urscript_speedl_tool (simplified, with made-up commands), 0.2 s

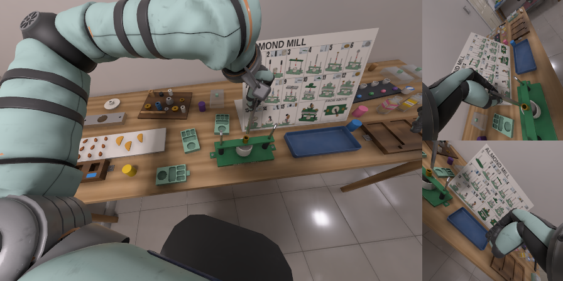R 385 237 165, 0 100 -2, -11 2 99, 0, tips 18 37 68, 14 41 104, 5 37 62. L 90 246 260, 0 100 -1, -76 0 -65, 0, tips 13 -30 105, 13 -47 105, 5 -38 52. Base. Head 17 46. Camera 468, -5 84 55, 100 6 0

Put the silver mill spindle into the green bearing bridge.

right: speedl(in_tool([0.000, 0.000, 0.000, 0.00, 0.00, 0.00]), a=5)
right: rq_move(255)
right: set_thumb([0.000, 0.000, 0.000])
right: set_index([0.000, 0.000, 0.000])
right: set_middle([0.000, 0.000, 0.000])
left: speedl(in_tool([0.000, 0.000, 0.000, 0.00, 0.00, 0.00]), a=5)
left: rq_move(255)
left: set_thumb([0.000, 0.000, 0.000])
left: set_index([0.000, 0.000, 0.000])
left: set_middle([0.000, 0.000, 0.000])
set_base([0.000, 0.000, 0.00])
set_head([0.00, 0.00])
